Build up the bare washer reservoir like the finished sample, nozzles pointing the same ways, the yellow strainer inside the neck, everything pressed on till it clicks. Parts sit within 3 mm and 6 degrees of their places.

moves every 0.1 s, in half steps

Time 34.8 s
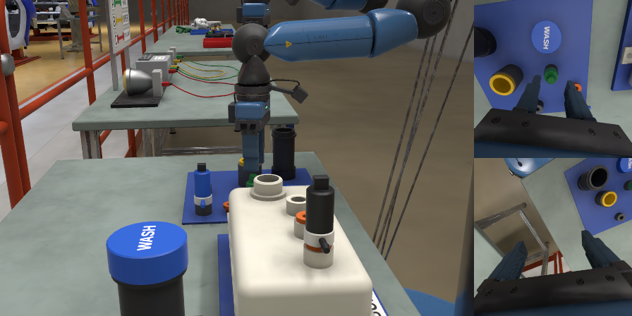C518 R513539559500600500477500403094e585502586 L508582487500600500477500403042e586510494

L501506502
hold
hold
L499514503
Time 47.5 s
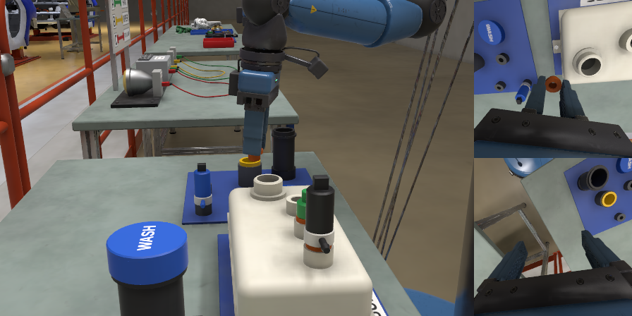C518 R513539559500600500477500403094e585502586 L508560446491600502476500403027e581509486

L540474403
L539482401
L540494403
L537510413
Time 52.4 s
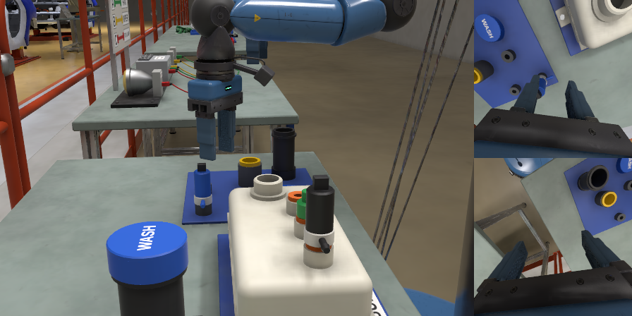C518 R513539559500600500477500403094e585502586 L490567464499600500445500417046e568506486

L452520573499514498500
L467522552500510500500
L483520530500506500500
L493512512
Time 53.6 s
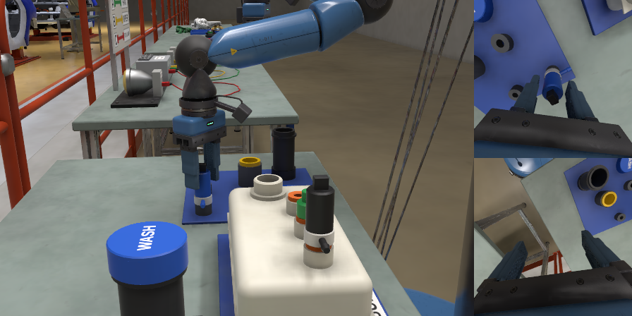C518 R513539559500600500477500403094e585502586 L484586474500600500439500421046e558502488

L500534500500500500460
L500516500500500500461
L501506502
hold
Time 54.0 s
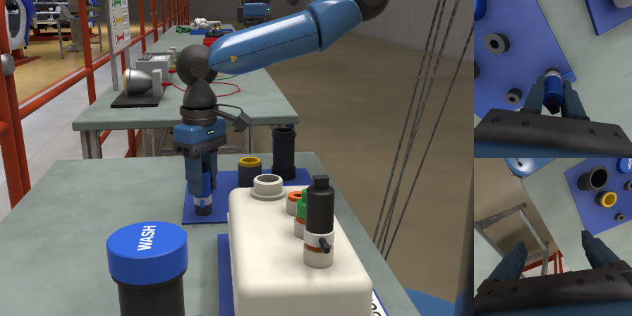C518 R513539559500600500477500403094e585502586 L483589474500600500439500421030e556501487

hold
hold
hold
L503484501500494500500
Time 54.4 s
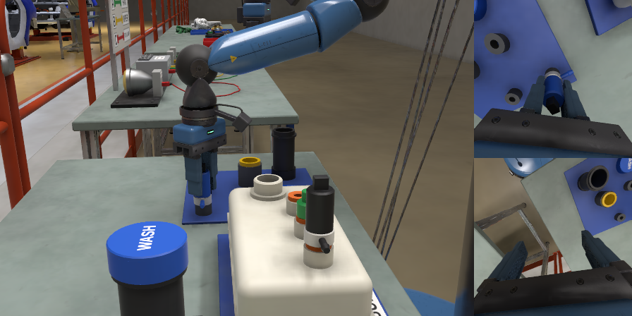C518 R513539559500600500477500403094e585502586 L484588474500600500440500420030e556501487

L503460501500486500500
L506426494500474500500
L516406488500464500500
L533404477500456500500
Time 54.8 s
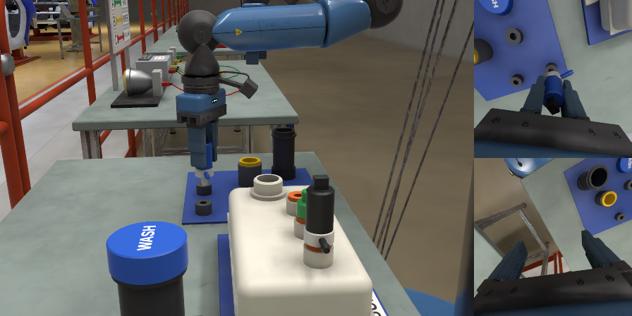C518 R512539559500600500477500403094e585502586 L486572472499600500459500409030e563504488

L550414463502448499500
L565434449502446499500
L574450441499446498500
L576462433499444498500
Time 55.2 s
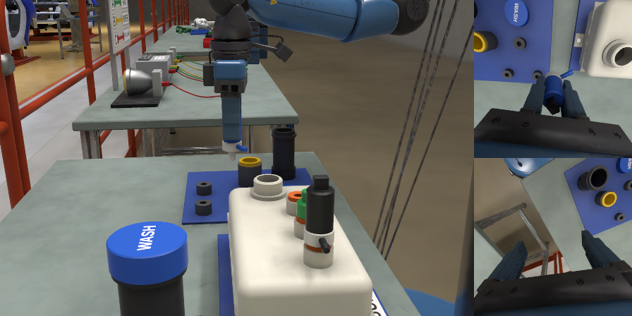C518 R513539559500600500477500403094e585502586 L500558461499600500499500400030e574507488

L573466425501444497500
L567468419502446499500
L558468413500446500500
L547468406499446498500
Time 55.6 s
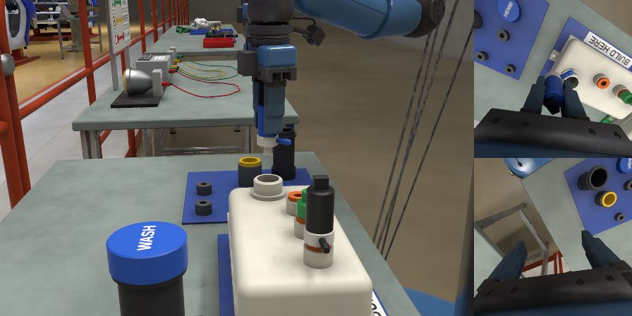C518 R513539559500600500477500403094e585502586 L514551443499600501539501408030e580509486

L536470401499444498500
L530476398499444498500
L525486398499446498500
L520508416499452498500
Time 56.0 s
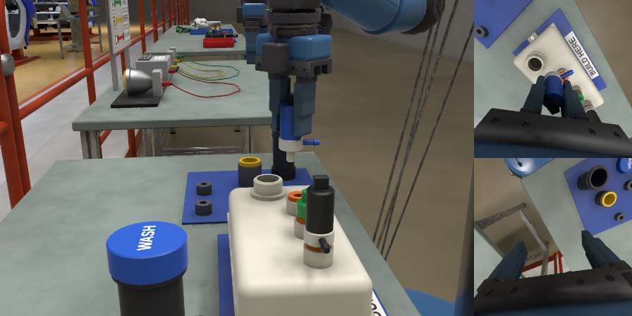C518 R513539559500600500477500403094e585502586 L520547421500600501573501432030e576506477

L515530438497460499500
L507538467498470501500
L502536489498482501500
L502522499500492500500
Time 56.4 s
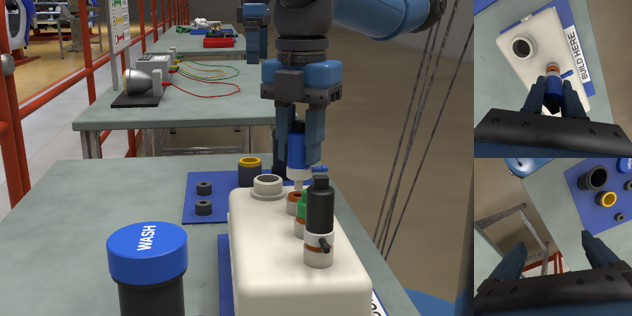C518 R513539559500600500477500403094e585502586 L521555415500600500585500447030e575505473

L501506502500498500500
hold
hold
L500500500500502500500
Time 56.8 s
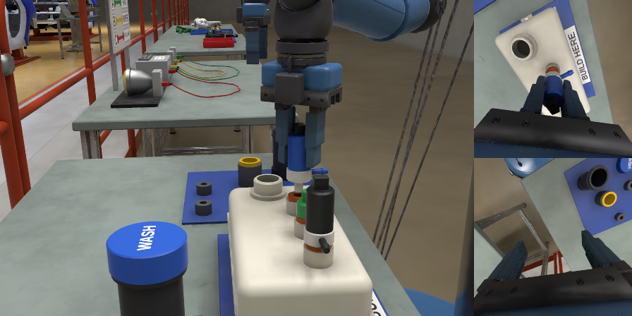C518 R513539559500600500477500403094e585502586 L521555415500600500585500447030e575505473

L501500502500510500500
L501502502500516500500
L501506502
L501508502
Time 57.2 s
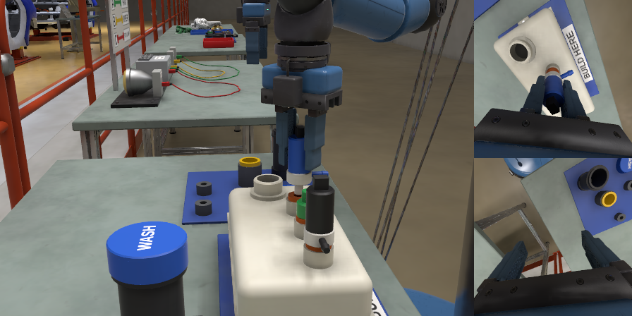C518 R513539559500600500477500403094e585502586 L522557415500600500581500441030e576506474

L500510500
L500510500
L500510500
L500510500
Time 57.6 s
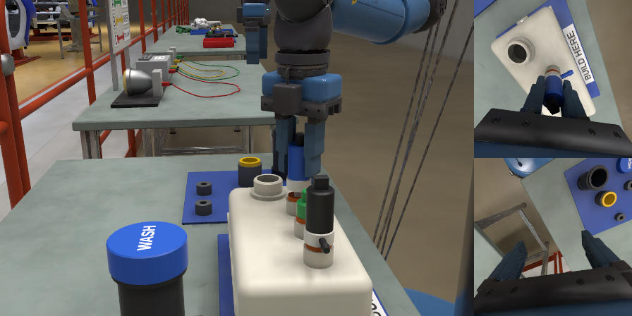C518 R513539559500600500477500403094e585502586 L521559415500600500581500441030e576506474

L500508500
L501508502500502500500
L501510502
L500510500
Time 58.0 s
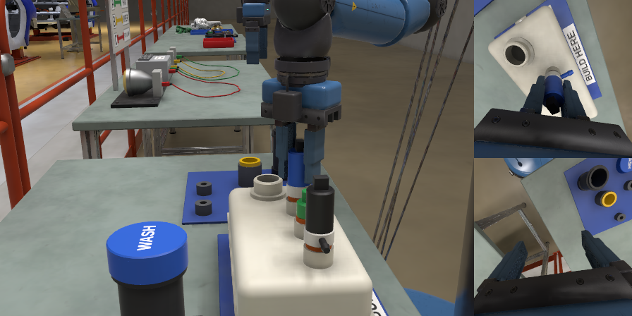C518 R513539559500600500477500403094e585502586 L521561415500600500580500441030e576506474

L500510500
L500512500
hold
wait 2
L500508500500500500516
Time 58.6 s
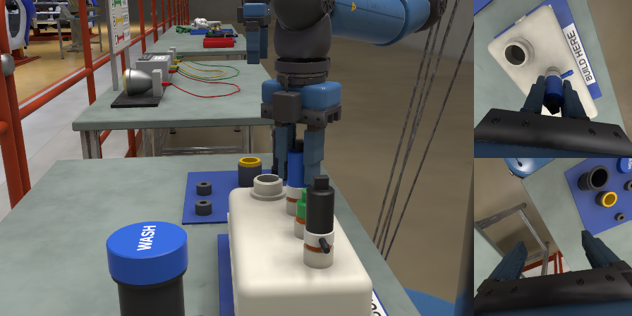C518 R513539559500600500477500403094e585502586 L521561415500600500580500441030e575506473

L502504499
hold
hold
hold
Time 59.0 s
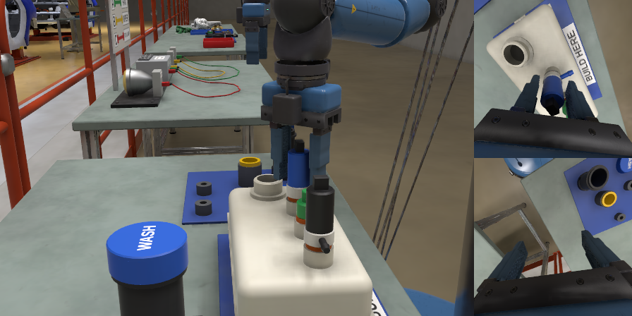C518 R513539559500600500477500403094e585502586 L521562415500600500580500441046e576506474

L501498502
hold
hold
hold
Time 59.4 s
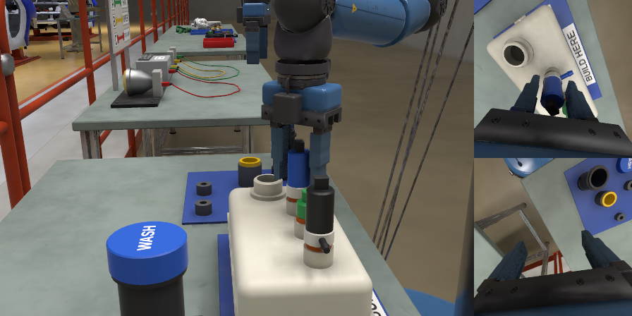C518 R513539559500600500477500403094e585502586 L522562415500600500580500441046e576506474

L500478500500502500500
L501452502500506500500
L500430507498512501500
L500420519498518501524
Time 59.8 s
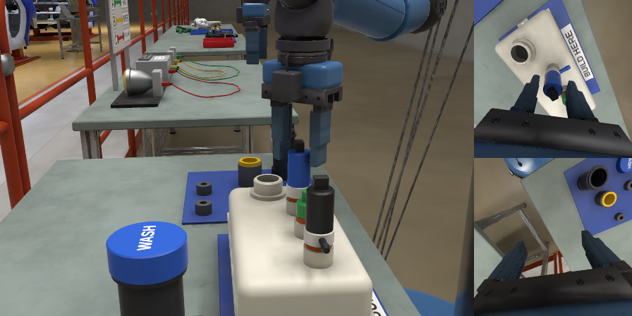C518 R513539559500600500477500403094e585502586 L522553416499600499577500437046e576506474

L501436547498522501500
L503460576500526500500
L505488597500528500500
L504508607498526501500
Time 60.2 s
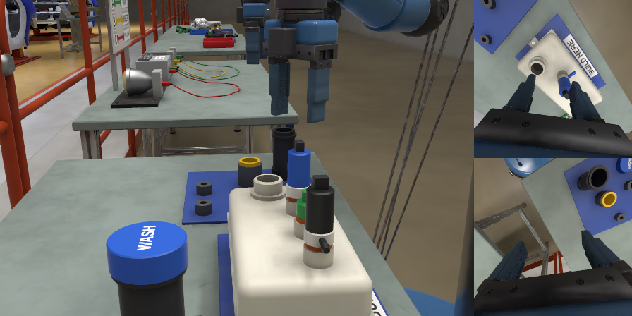C518 R513539559500600500477500403094e585502586 L522543430498600498564500423066e580508482

L505520608499526503500
L507524607501528502500
L506528606501528502500
L504528607501526502500
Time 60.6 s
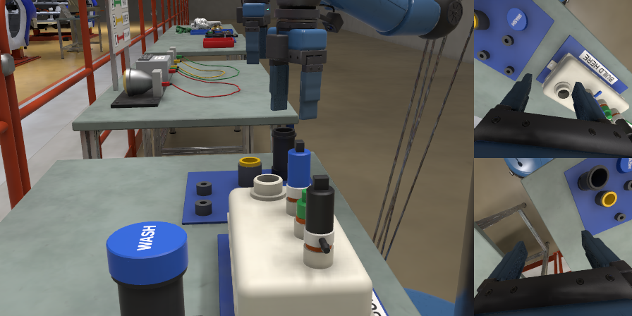C518 R513539559500600500477500403094e585502586 L523548454497600498547500412070e592510493

L504528607501526502500
L504530607499526503500
L504528607499526503500
L505528608501528502500
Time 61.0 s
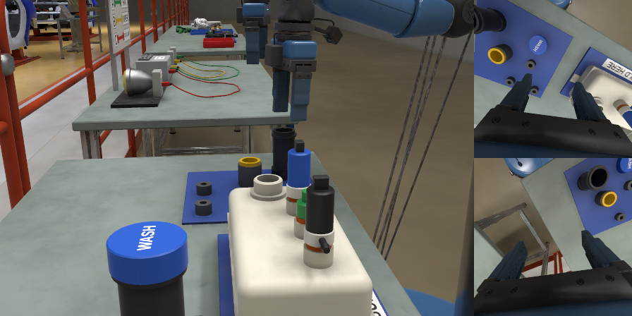C518 R513539559500600500477500403094e585502586 L524554478495600497529499404070e603510496

L504528607502528503500
L504530607502526503500
L504530607501526502500
L504530607501526502500
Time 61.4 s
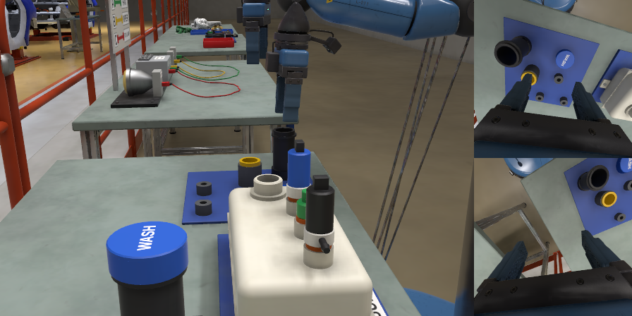C518 R513539559500600500477500403094e585502586 L525560501493600498508499400070e608509493

L504534602504524502500
L504534592504520502500
L503530567501514502500
L503526541503510501500
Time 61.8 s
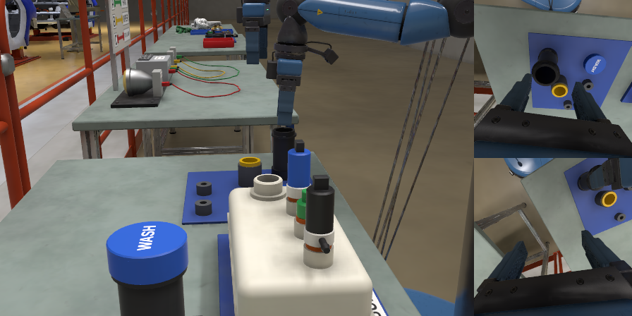C518 R513539559500600500477500403094e585502586 L525567520491600500493499400070e605510491

L500516519
hold
L500500500500500500500
hold
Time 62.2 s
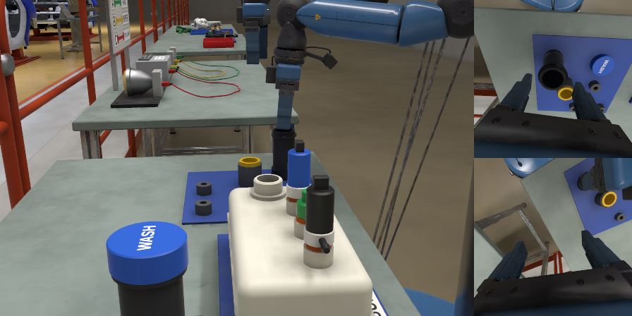C518 R513539559500600500477500403094e585502586 L525569522491600501491500400070e604510491

L501502502
L501516502
L501534502
L500548500
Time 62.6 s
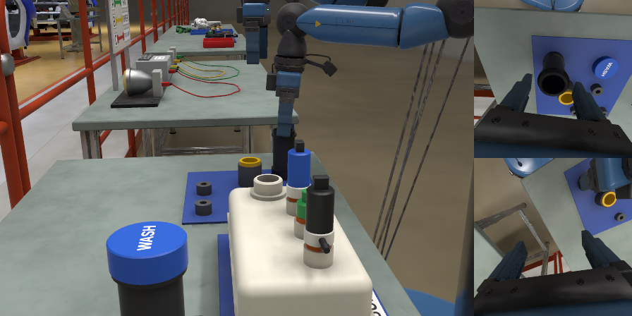C518 R513539559500600500477500403094e585502586 L525575523492600501491500400070e604510491

L500552500500500500460
L500542500500500500460
L500528500501500502460
L500514500501500502460
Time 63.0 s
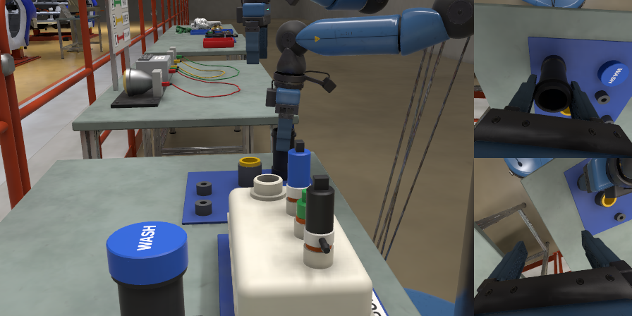C518 R513539559500600500477500403094e585502586 L525582523491600501491500400055e603510491

L502508499500500500490
L502508499499500498490
L502508499499500498490
hold
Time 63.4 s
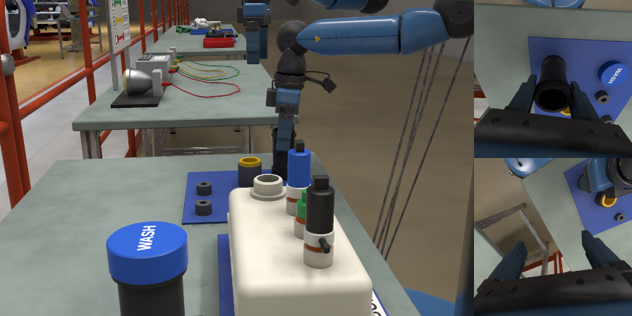C518 R513539559500600500477500403094e585502586 L525582523491600501491500400055e603510491

hold
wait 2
L501488497
L499466491
L494440473
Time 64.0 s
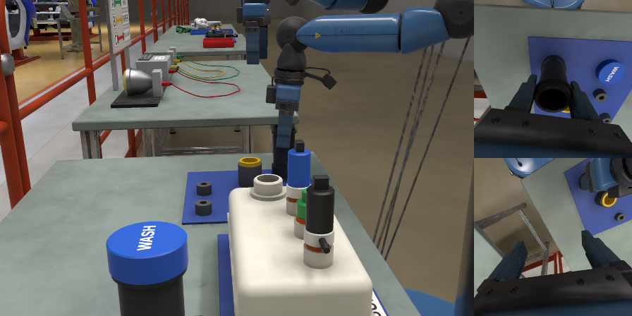C518 R513539559500600500477500403094e585502586 L525579522491600500491500400055e603510491

L494426449
L491430430
L488444415500500500500
L486456407
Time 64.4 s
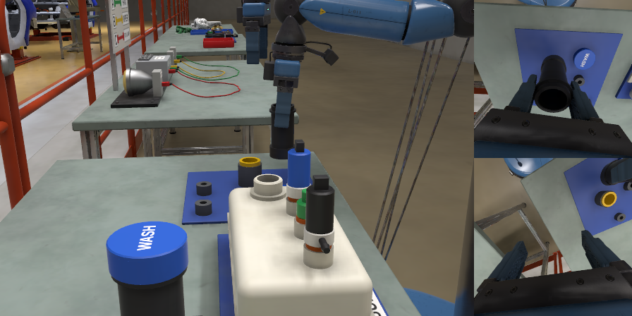C518 R513539559500600500477500403094e585502586 L523564507491600501491501400055e607509492

L484464404
L483468402
L483468399
L484468401
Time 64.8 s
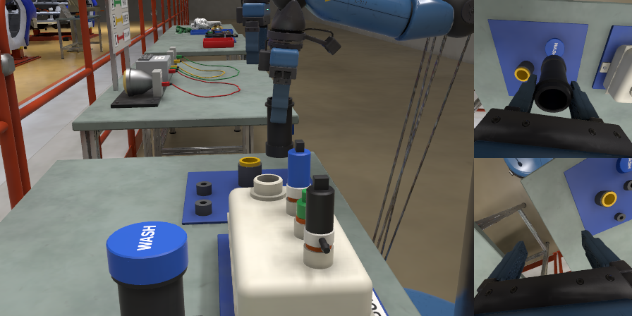C518 R513539559500600500477500403094e585502586 L519557486491600502491501400055e603510496

L484468401
L486468400
L484468401
L484468401
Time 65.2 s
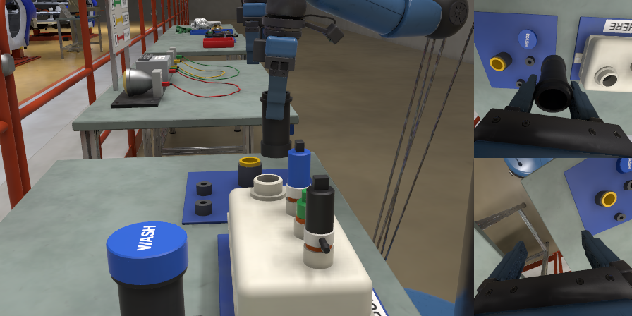C518 R513539559500600500477500403094e585502586 L516550464491600502491501400055e593510494

L484468401
L483470399
L484476401
L487492413
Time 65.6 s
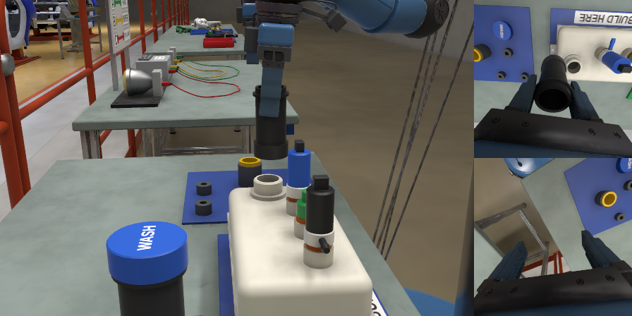C518 R513539559500600500477500403094e585502586 L513544443491600502491501400055e581509485

L490506428
L494518457
L498524485
L499516498
